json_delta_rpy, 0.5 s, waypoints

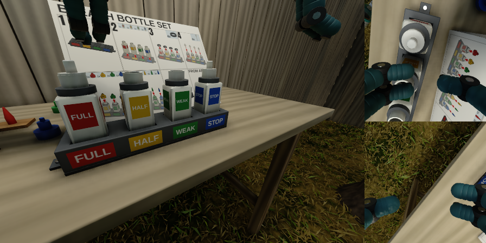R 359 -199 173, 0 1 -100, 39 92 1, 52, tips 0 -35 132, 12 34 134, -12 34 133. L 407 135 170, -3 -1 -100, 76 65 -3, 23, tips 0 21 130, 12 -19 131, -12 -19 131. Base. Head 0 25. Camera 188 0 146, 91 0 -42, 0 -100 0

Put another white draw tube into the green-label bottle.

{"right": {"position": {"x": 0.0, "y": 0.3, "z": 0.2}, "grip": 0.42, "thumb": {"thumb_x": 0.0, "thumb_y": -0.7, "thumb_z": 0.5}, "index": {"index_x": 0.0, "index_y": 0.3, "index_z": 0.1}, "middle": {"middle_x": 0.0, "middle_y": 0.1, "middle_z": 0.3}}, "left": {"position": {"x": -48.3, "y": 120.6, "z": 0.1}, "rotation": {"roll": -0.7, "pitch": -0.1, "yaw": 0.3}, "thumb": {"thumb_x": 0.0, "thumb_y": -0.1, "thumb_z": 0.0}, "index": {"index_x": 0.0, "index_y": -0.1, "index_z": -0.1}, "middle": {"middle_x": 0.0, "middle_y": -0.1, "middle_z": -0.1}}, "base": {"forward": 0.1, "left": -0.1, "turn_left": 0.0}}
